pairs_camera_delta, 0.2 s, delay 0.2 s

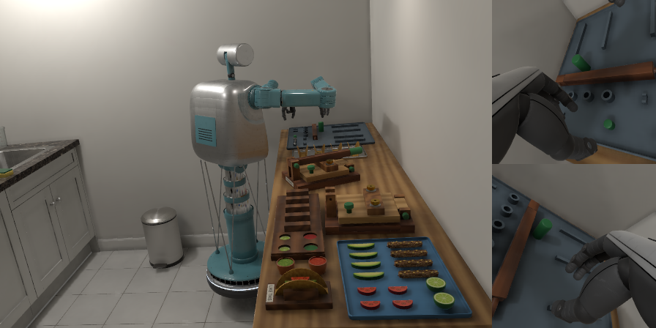R 456 -290 2565, 11 94 31, 48 -33 81, 42, tips 15 18 124, 24 75 125, 7 75 125. L 260 -283 2662, 10 95 29, -80 25 -55, 29, tips 15 -16 125, 15 -77 125, 7 -44 74. Base. Camera 734, -11 -94 -31

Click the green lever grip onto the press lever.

R: position x=+0 y=+9 z=+2 grip=+1 thumb thumb_x=+0 thumb_y=-1 thumb_z=+0 index index_x=+0 index_y=+0 index_z=+0 middle middle_x=+0 middle_y=-1 middle_z=+0 | L: position x=+1 y=+10 z=+3 rotation rx=+0.1 ry=+0.0 rz=+0.0 thumb thumb_x=+0 thumb_y=+0 thumb_z=+0 index index_x=+0 index_y=+0 index_z=+0 middle middle_x=+0 middle_y=+0 middle_z=+0
